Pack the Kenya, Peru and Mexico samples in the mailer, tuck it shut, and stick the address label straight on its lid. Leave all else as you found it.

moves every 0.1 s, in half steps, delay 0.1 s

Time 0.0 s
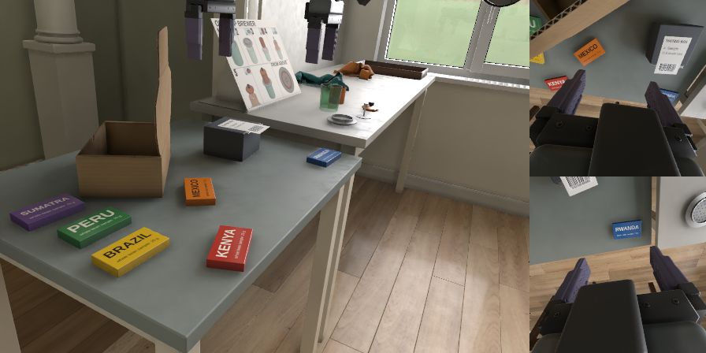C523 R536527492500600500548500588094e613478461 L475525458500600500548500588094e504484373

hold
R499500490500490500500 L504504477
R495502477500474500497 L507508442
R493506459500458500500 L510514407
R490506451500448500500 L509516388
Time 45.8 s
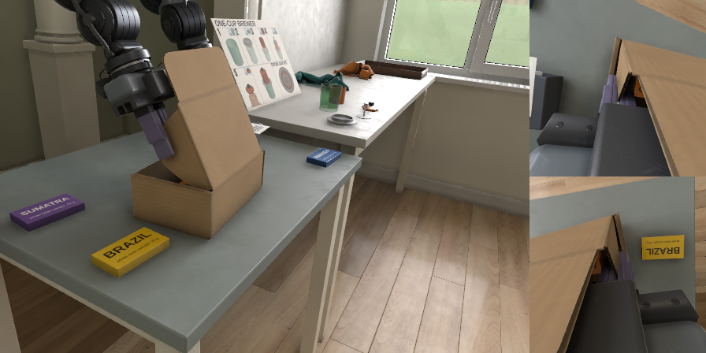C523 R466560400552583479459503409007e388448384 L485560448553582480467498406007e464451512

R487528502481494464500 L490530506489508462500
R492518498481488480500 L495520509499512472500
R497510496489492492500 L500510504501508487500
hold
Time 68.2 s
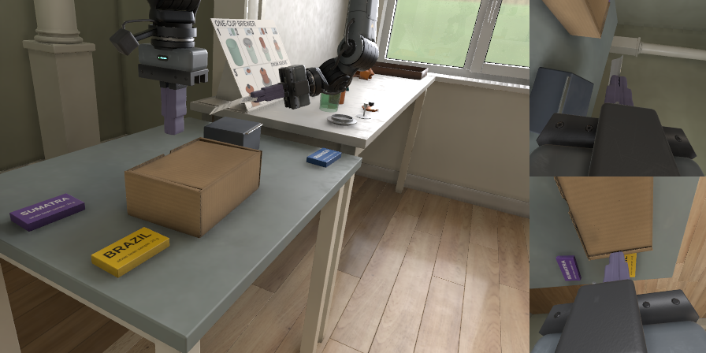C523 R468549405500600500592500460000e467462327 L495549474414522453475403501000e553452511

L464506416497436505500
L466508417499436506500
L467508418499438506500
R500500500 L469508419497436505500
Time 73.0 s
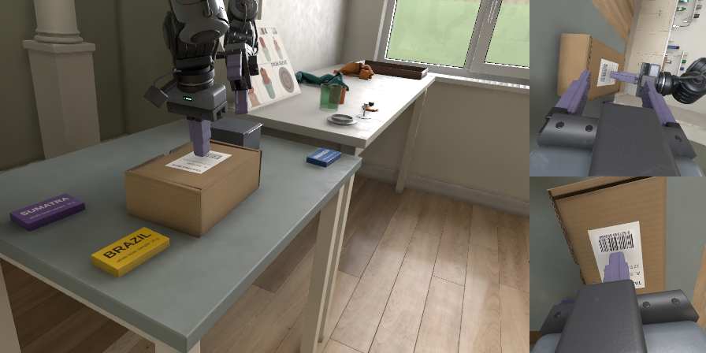C523 R477564428509598520591500460000e476465340 L490544459506542409481411458080e496437543

R516506541
R506518519 L499500502
R501520503
R501518498
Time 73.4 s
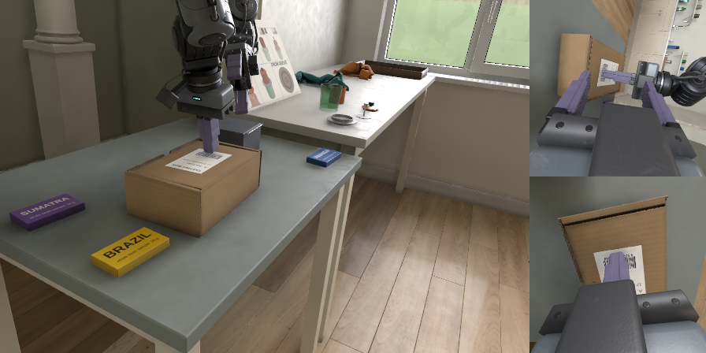C523 R479567434510597521591500460000e476467345 L490544460506542410481412457080e496437543

R500510500502500501500
hold
hold
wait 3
L501500503
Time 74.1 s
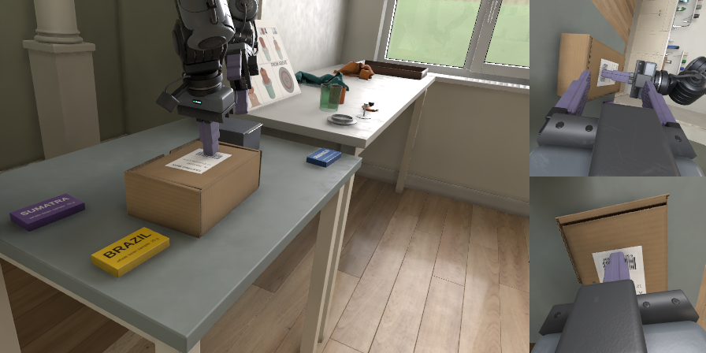C523 R479567434510597522591500460000e476467345 L490544459506542410481411458080e496437543

hold
hold
hold
R499476497e506492485
R493442487497500501535e503488465
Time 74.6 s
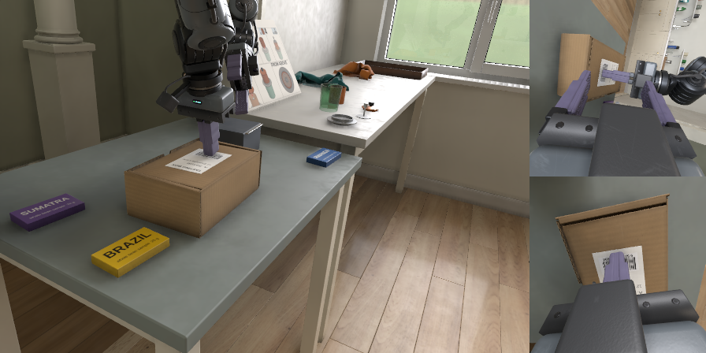C523 R479567434509597522591500460000e477466344 L490544460506542410481411457080e496437543

R483426456491500504500e485486448
R467428427484500507540e460488439
R460432414479500509540e439494441 L498500499
R462436415479500509540
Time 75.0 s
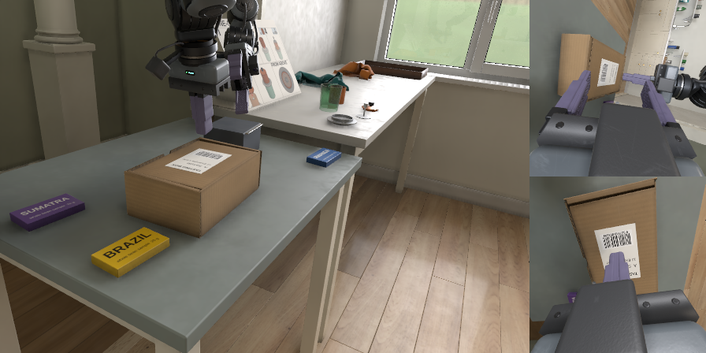C523 R474551422506599514591500460000e469464332 L490544460506542410481411457080e496437543

R470448431483500506540
R475462445488500505540
R488480468492500502540
R497494489496500500540
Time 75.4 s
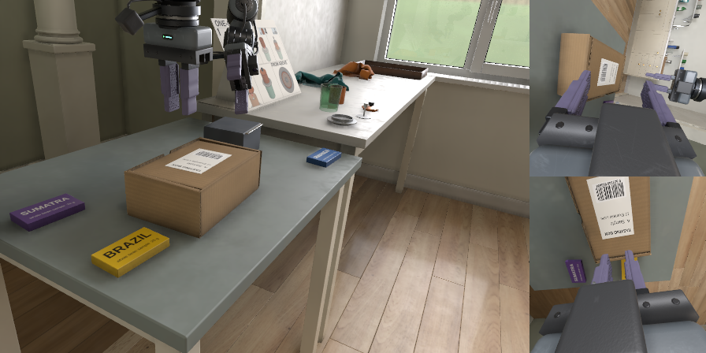C523 R468541409501600504591500459038e453465327 L490544460506542410481411457080e496437543

R500500500498500499540
hold
R501500498499500502500
R500500500
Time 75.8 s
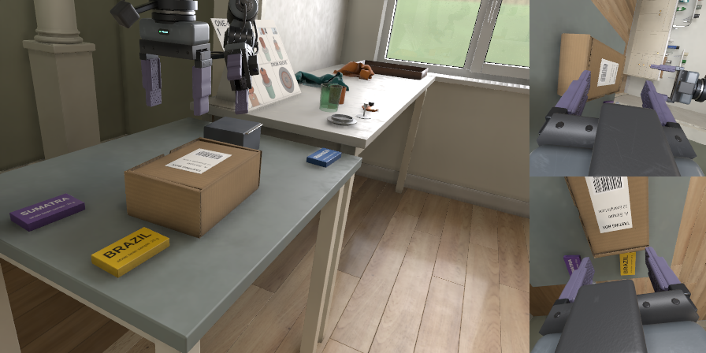C523 R468540408501600502591500460085e452465328 L490544460506542410481411457080e496437543

hold
hold
hold
hold
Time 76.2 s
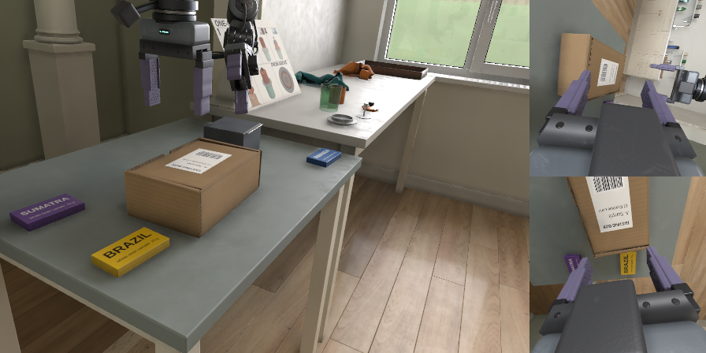C523 R468540408501600502591500460085e451465328 L490544460506542410481411457080e496437543

hold
hold
hold
hold
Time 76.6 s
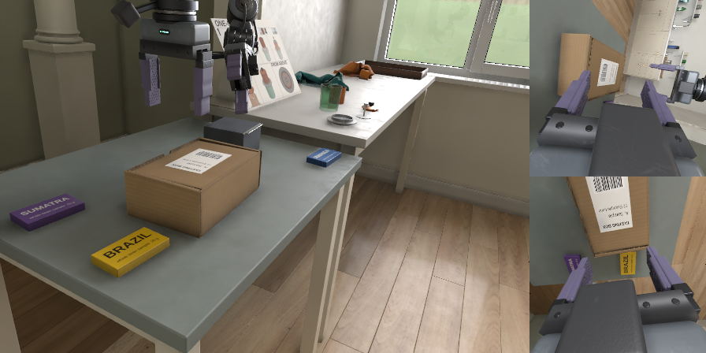C523 R468540408501600502591500460085e451465328 L490544460506542410481411457080e496437543

hold
hold
hold
hold
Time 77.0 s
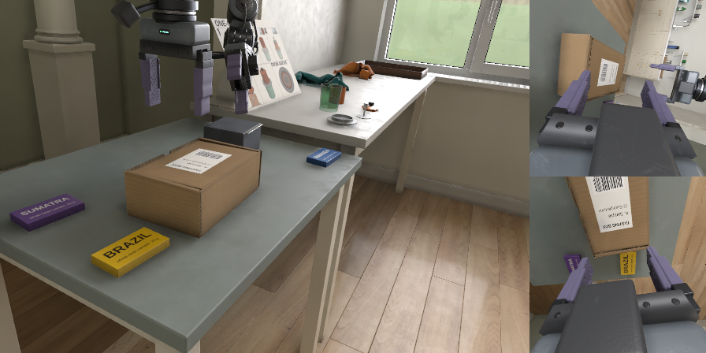C523 R468540408501600502591500460085e451465328 L490544460506542410481411457080e496437543

done
